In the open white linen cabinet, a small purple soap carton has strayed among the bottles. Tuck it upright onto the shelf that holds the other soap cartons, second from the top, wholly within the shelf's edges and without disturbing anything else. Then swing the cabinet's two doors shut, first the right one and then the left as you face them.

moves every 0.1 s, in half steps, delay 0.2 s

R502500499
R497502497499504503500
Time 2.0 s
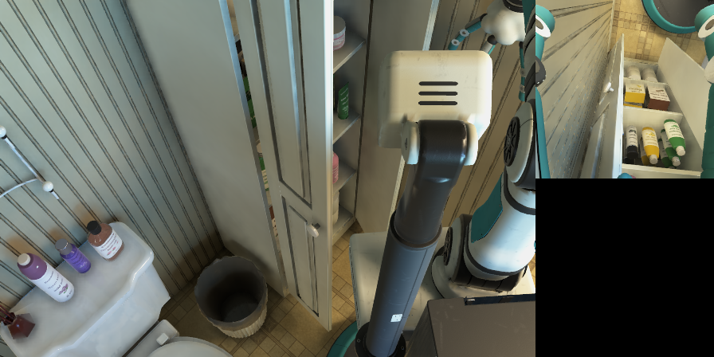C559 R593713434500600500400500496158t500410647i585472647m553573647r447573647l415472647e572639335

R489508496499508507500
R481514491498514510500
R473520488497520514500
R466524486496524517500
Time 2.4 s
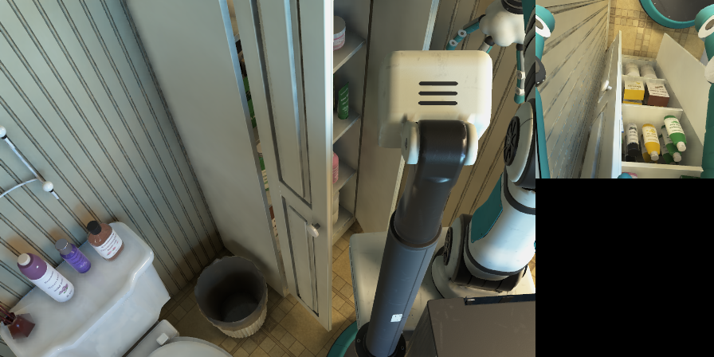C559 R591715433496600499400496503158t500410647i585472647m553573647r447573647l415472647e572639335

R465524485494526518500
R466522486494526518500
R466522486494528518500
R463520485493528518500
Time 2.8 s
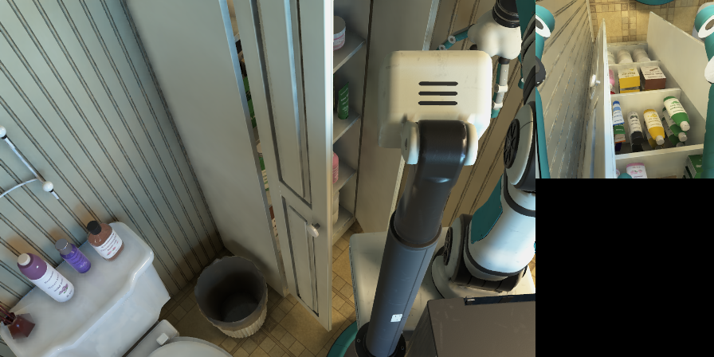C559 R582721430481598497405483525158t500410647i585472647m553573647r447573647l415472647e571639334

R465518485493528518500
R466518486493526518500
R468516487491526519500
R468516487490526517500
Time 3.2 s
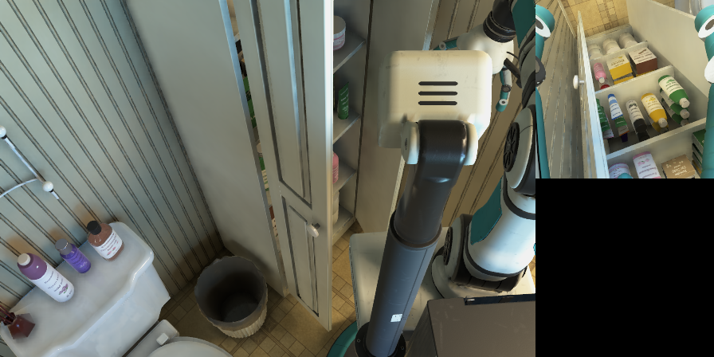C559 R574724427470595497413474543158t500410647i585472647m553573647r447573647l415472647e571639333

R468514487489526515500
R468512487489528515500
R471512488490528517500
R474510489489526515500
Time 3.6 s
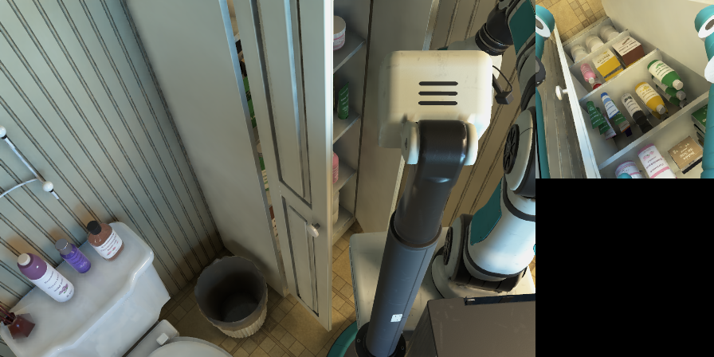C559 R566728424458591497428468562158t500410647i585472647m553573647r447573647l415472647e571639332

R474508489487522516500
R479506492490518513500
R487504495493514509500
R492502497496508506500
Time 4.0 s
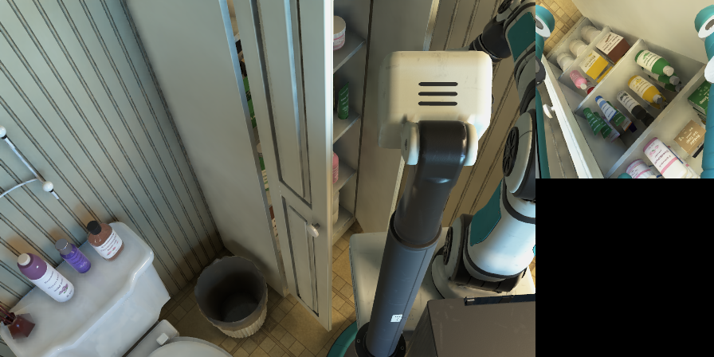C559 R560730422448585498444467576158t500410647i585472647m553573647r447573647l415472647e571639332

hold
hold
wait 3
R504498498
hold
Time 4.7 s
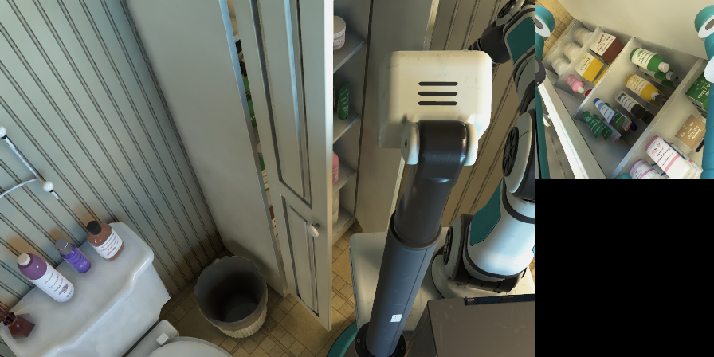C559 R559730422445584499447467578158t500410647i585472647m553573647r447573647l415472647e571639332

hold
Rt500501500i498501500m499499500r501499500l502501500
Rt500504500i494502501m496495501r504495501l506502501
Rt500527507i482506505m489485505r505493502l509503502
Rt500530507i482506505m489485505r506492502l509503502
Rt500530506i482506504m489484504r505492502l509503502
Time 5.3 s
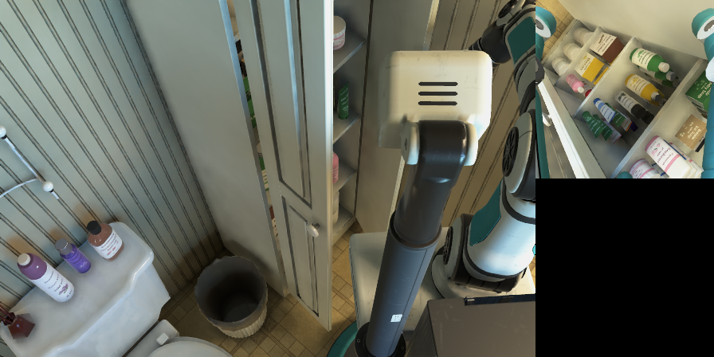C559 R559730422445584499447467578152t500417648i579474648m549568648r450569648l420474648e570639332

Rt500527501i482506502m489484502r505493501l508503501
Rt500520499i482506501m489484501r504494500l507502500
Rt500515498i482506500m489485500r504495500l506502500
Rt500510497i482506499m489485499r504495500l506502500
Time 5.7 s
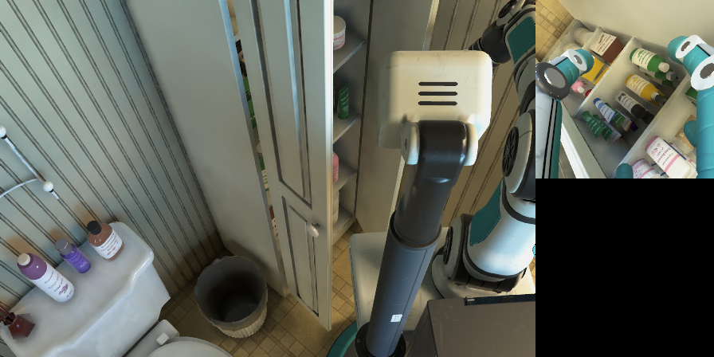C559 R559730422445584499447467578104t500454654i557482652m535548652r456560649l430477649e570639332

Rt500510496i482506498m489485498r504495500l506502500
Rt500511495i482506497m490486497r503495499l505502499
Rt500508496i483506496m492489497r503496499l505502499
Ri483505494m494493496r503496498l504501498
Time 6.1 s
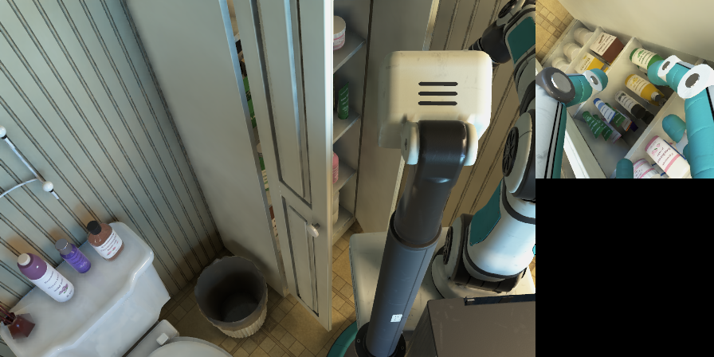C559 R559730422445584499447467578076t500467649i536488651m523531651r461554649l437479649e570639332

Ri483505494m496495497r503496499l505501499
R502502499i484505493r503496499l504501499
R502508499i485505491r502498499l503501499e499510498
R502516499i485505491e499518498
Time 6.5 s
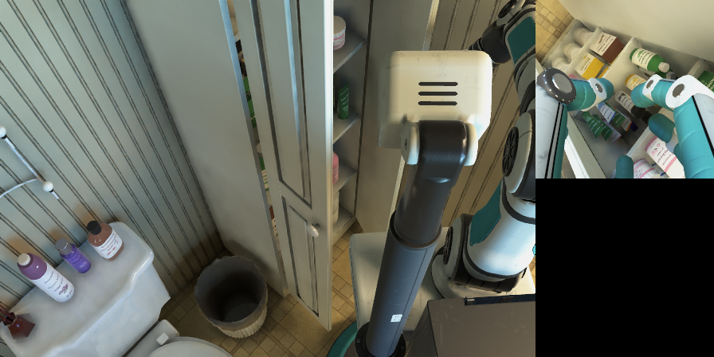C559 R559730422445584499447467578063t500472647i517494644m517523647r464549647l442481647e570639332

R502522499i486505490e499524498
R502526499i487504489e499528498
R502532499i487504488e499536498
R502538499i488504488e499540498
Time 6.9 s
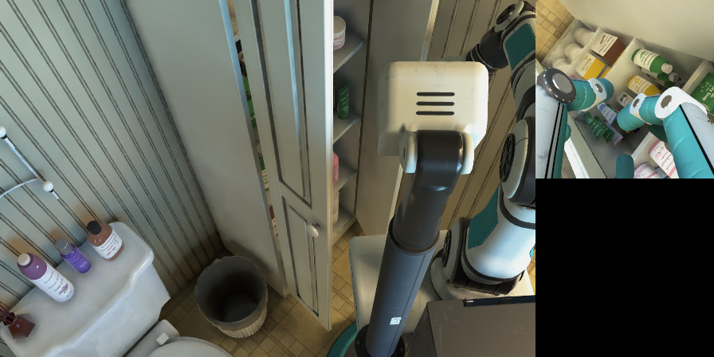C559 R559735422445584499447467578061t500472647i500500633m517523647r465548647l444482647e570644332

R502546499i489504487e500542500
R502552499i490503487e501542502
R502550499i491503486e501542502
R502544499i492502486e500542500
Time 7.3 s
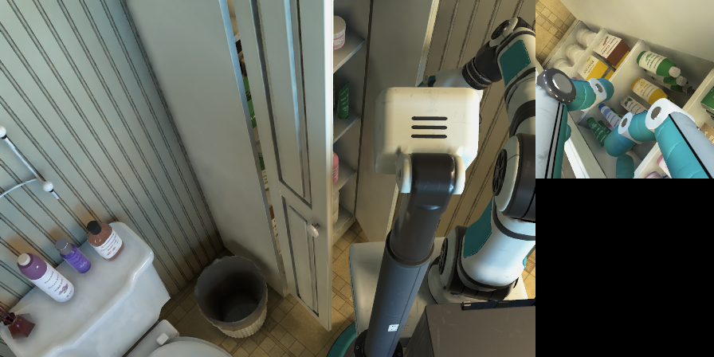C559 R559745422445584499447467578061t500472647i487504618m517523647r465548647l444482647e571653332

R502540499i495502489e499542498
R502542499i497501491e500542500
R502542499i499500493e500542500
R502542499i500500494e500542500
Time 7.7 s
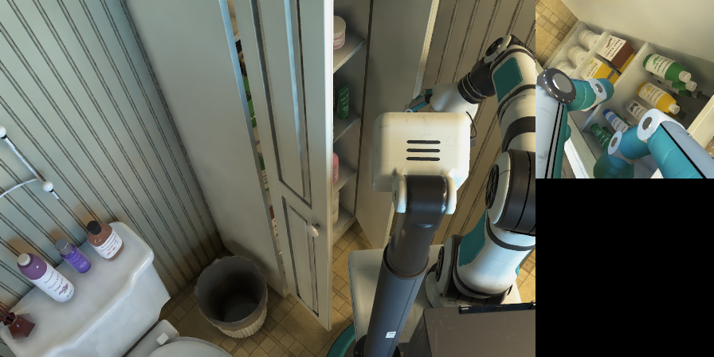C559 R559755422445584499447467578061t500472647i479507604m517523647r465548647l444482647e571663332

R502538499i500500494e499542498
R502540499i501500494e499542498
R502542499i501500494e500542500
R502540499e500542500
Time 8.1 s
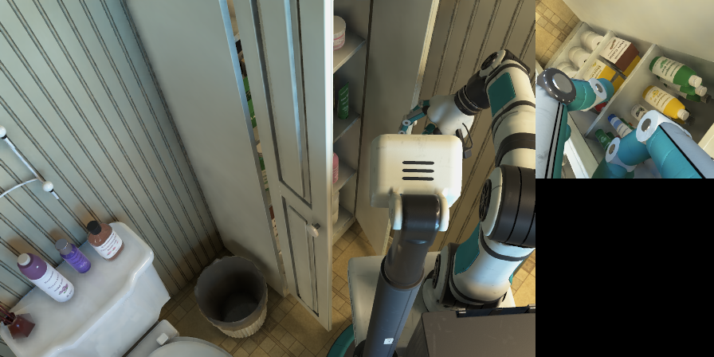C559 R559764422445584499447467578061t500472647i479507597m517523647r465548647l444482647e571672332

R502538499e499542498
R502540499e500542500
R502540499e500542500
R502544499e500542500
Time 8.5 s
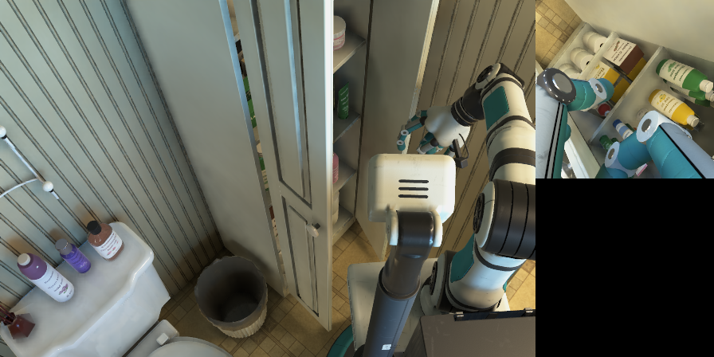C559 R559775422445584498447467578061t500472647i480507593m517523647r465548647l444482647e571681332

R502542499e500542500
R502538499e499542498
R502540499e500542500
R500542500e500542500
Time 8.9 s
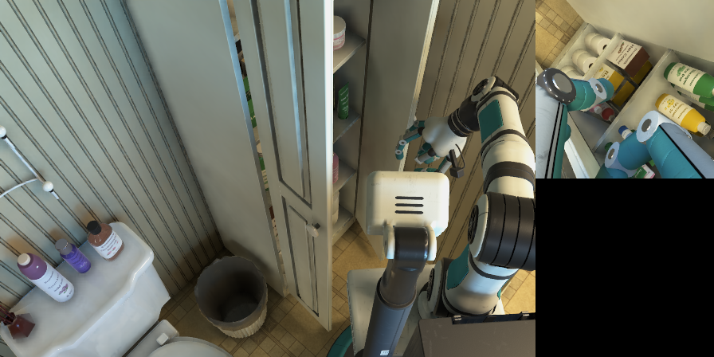C559 R559783422445584499447467578061t500472647i480507593m517523647r465548647l444482647e571690332

R500540500e499542498
R502540499e499542498
R502542499e500542500
R502540499e500542500
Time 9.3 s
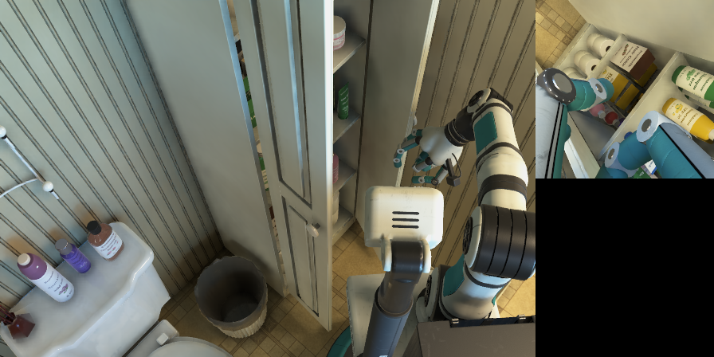C559 R559792422445584499447467578061t500472647i480507593m517523647r465548647l444482647e571700332

R502540499e500542500
R502542499e500542500
R502542499e500542500
R502540499e500542500
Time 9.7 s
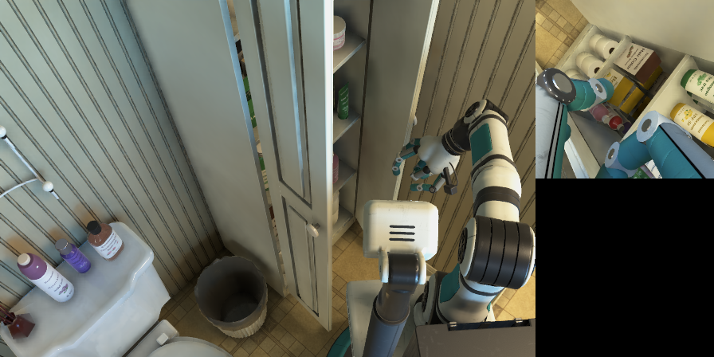C559 R559802422445584499447467578061t500472647i480507593m517523647r465548647l444482647e571709332

R502542499e500542500
R500540500e499542498
R500540500e499542498
R502540499e500542500
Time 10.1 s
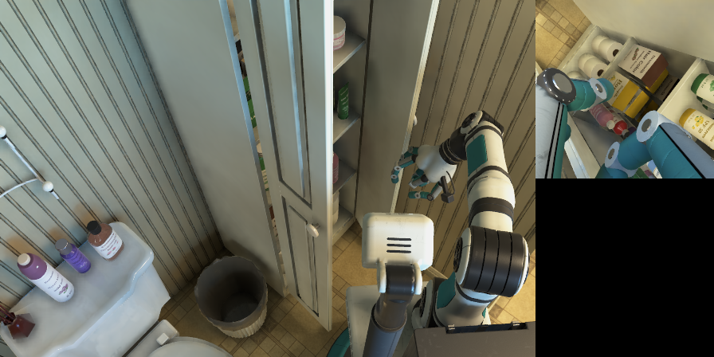C559 R559810422445584499447467578061t500472647i480507593m517523647r465548647l444482647e571718332

R502542499e500542500
R502542499e500542500
R502542499e500542500
R502538499e499542498
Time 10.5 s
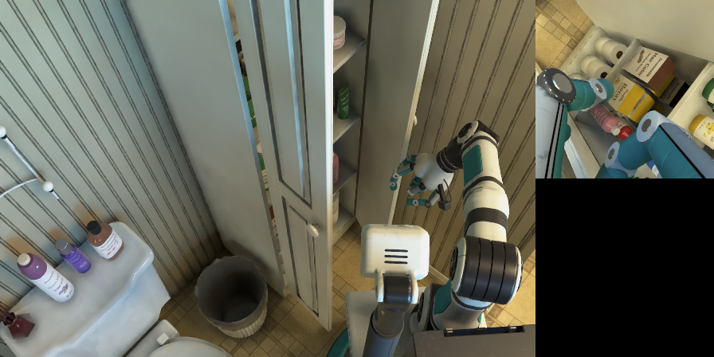C559 R559821422445584499447467578061t500472647i480507593m517523647r465548647l444482647e571727332

R500532500e498542496
R500526500e499540494
R502520499e498528496
R502514499e499516498
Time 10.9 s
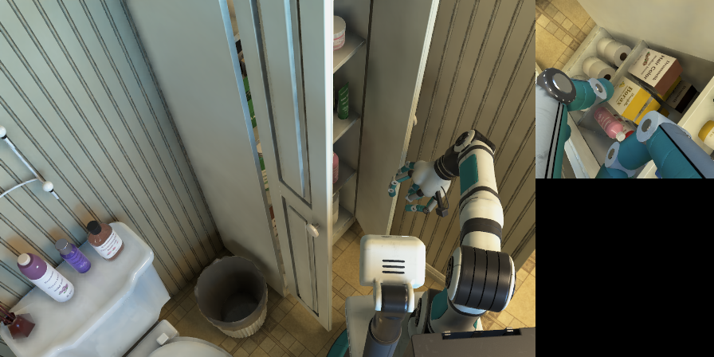C559 R559828422445584499447467578061t500472647i480507593m517523647r465548647l444482647e570736331

R502508499
hold
hold
hold
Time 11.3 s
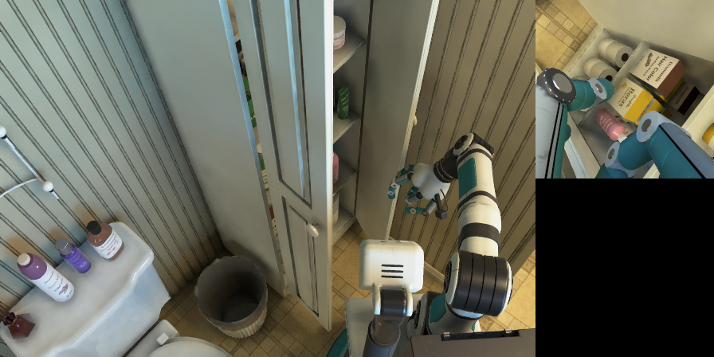C559 R559829422445584499447467578061t500472647i480507593m517523647r465548647l444482647e570739331

R487494510504504505500
R471486523507506512500
R455478537512510519500
R444472548517514523500
R438468553517516525500
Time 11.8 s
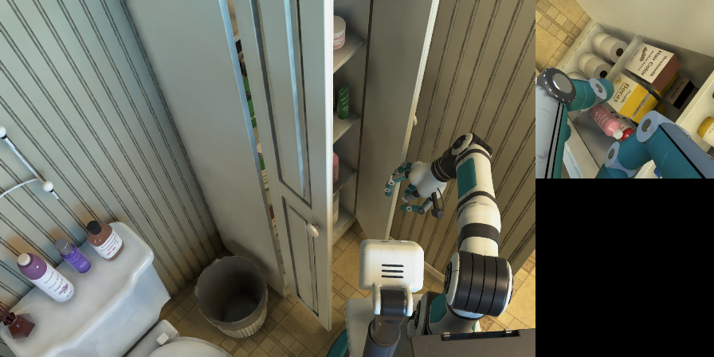C559 R555827426441580503452461578061t500472647i480507593m517523647r465548647l444482647e571739332

R436464554516518528500
R439462555515520530500
R444462552515522530500
R450464552513522529500
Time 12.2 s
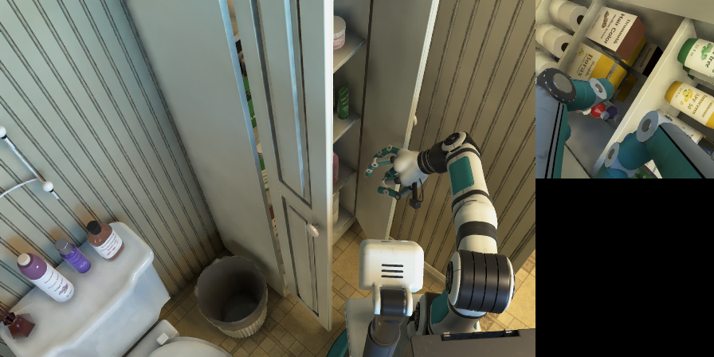C559 R540819438428567520470444578061t500472647i480507593m517523647r465548647l444482647e572738332

R454462550510524528500
R461462551508526529500
R467464551506526528500
R474466550503526527500
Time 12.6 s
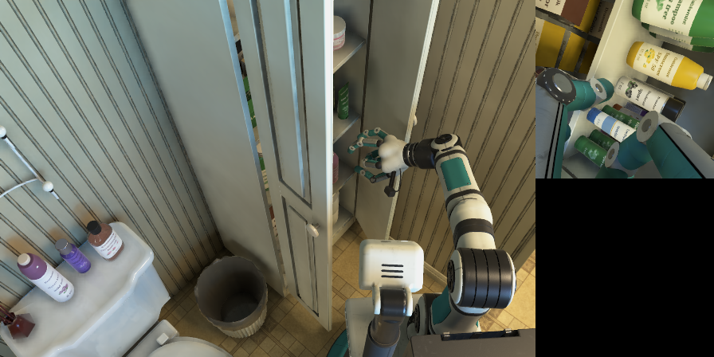C559 R529811449421548538496435576061t500472647i480507593m517523647r465548647l444482647e572738334

R479468548503526527500
R484470544501528528500
R488472542498528527500
R491474539498528525500
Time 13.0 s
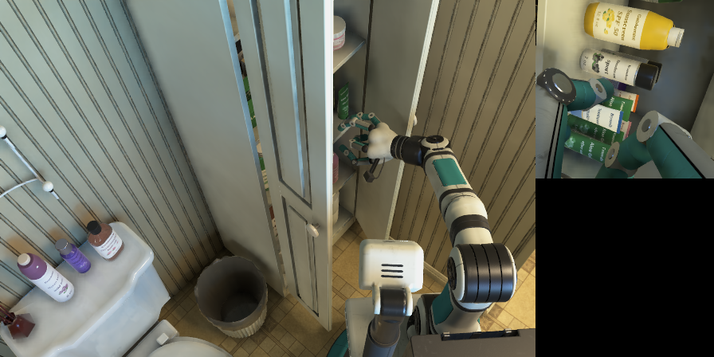C559 R523804461422532553523435573061t500472647i480507593m517523647r465548647l444482647e573738336

R494476537496528526500
R497478534493528525500
R498482531491526525500
R498484527491526525500
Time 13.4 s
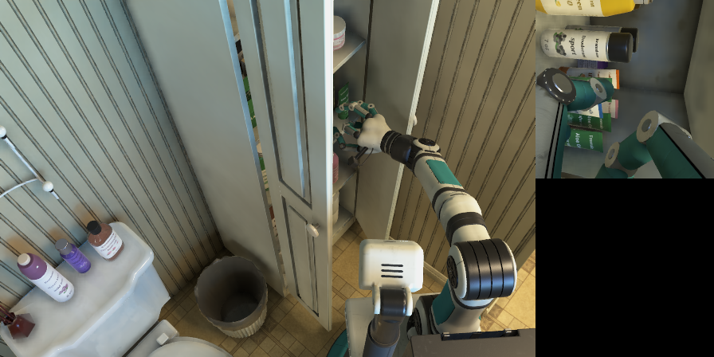C559 R521798470429520568549445567061t500472647i480507593m517523647r465548647l444482647e573738338

R498486525491526524500
R497486523488524523500
R496488526488522523500
R489490535488518523500
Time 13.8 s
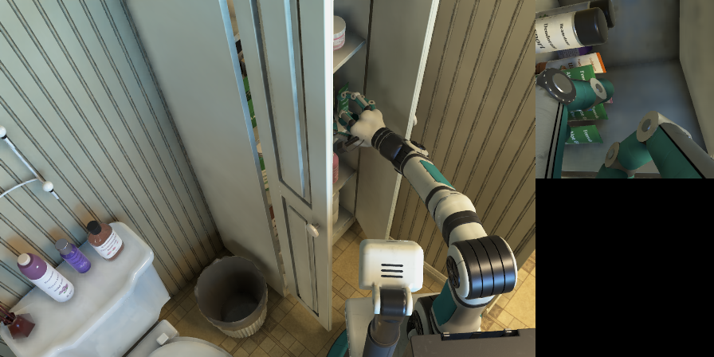C559 R520795476441514579570461559061t500472647i480507593m517523647r465548647l444482647e573738338

R479488548490512522500
R468488557496504515500
R461490560501498506500
R454492559505494502500
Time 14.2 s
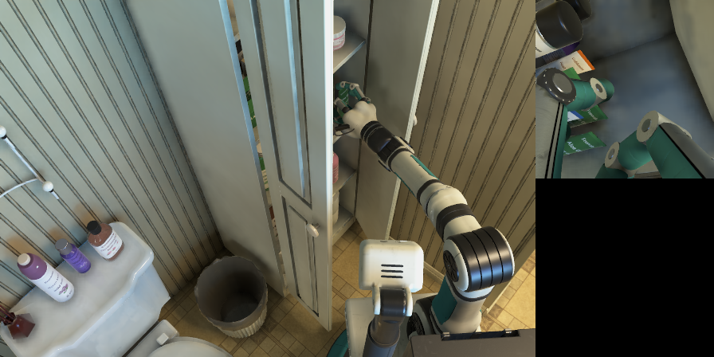C559 R516792486448512585582478553061t500472647i480507593m517523647r465548647l444482647e571738347

R451492558506492499500
R451494558507490501500
R450498556505490502500
R450500556503490503500
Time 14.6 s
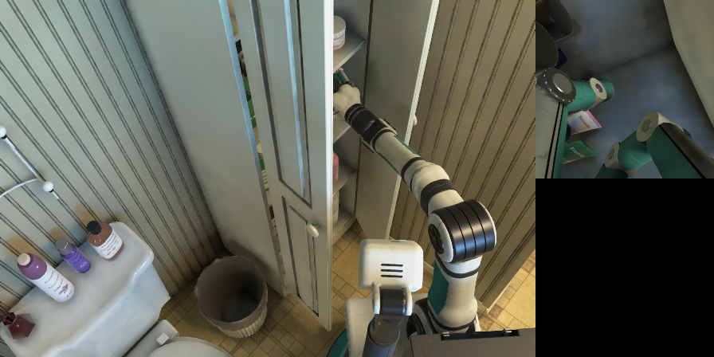C559 R505791499444509582579477557061t500472647i480507593m517523647r465548647l444482647e566741362

R450498556501490502500
R450498556501490502500
R449496553501488502500
R445496550501486502500
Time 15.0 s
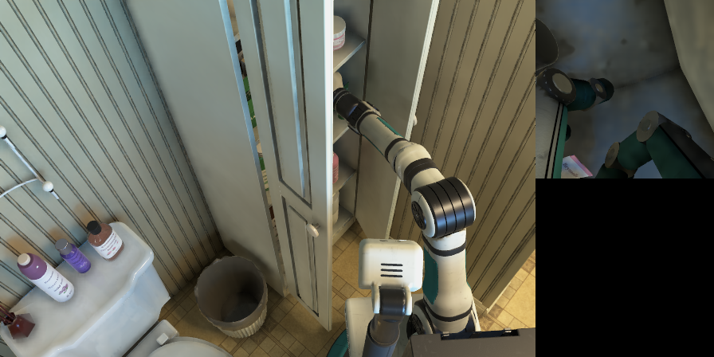C559 R494791512438507578575478562061t500472647i480507593m517523647r465548647l444482647e561746376

R444496548501486502500
R450506545495486504500
R455518541488488507500
R462528538483492505500
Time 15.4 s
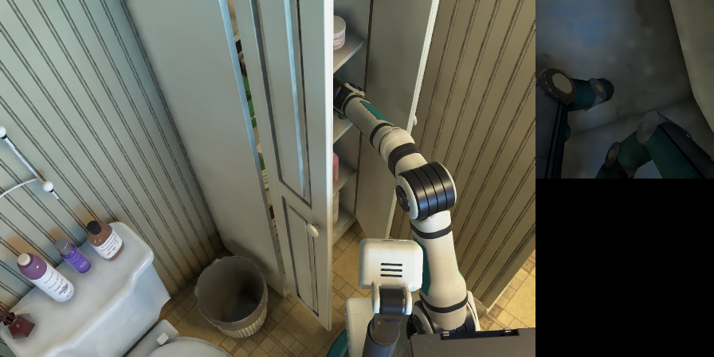C559 R481791523430506571569479569061t500472647i480507593m517523647r465548647l444482647e556754389

R467528536482494503500
R476522530485494504500
R482518523485496506500
R487512516483498507500
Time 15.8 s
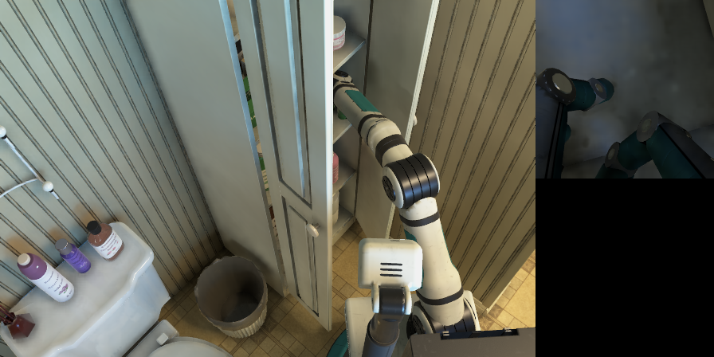C559 R472798533425513565564492576061t500472647i480507593m517523647r465548647l444482647e552763399

R492508512483498507500
R496504511485498506500
R497506508487498506500
R496506506487500506500
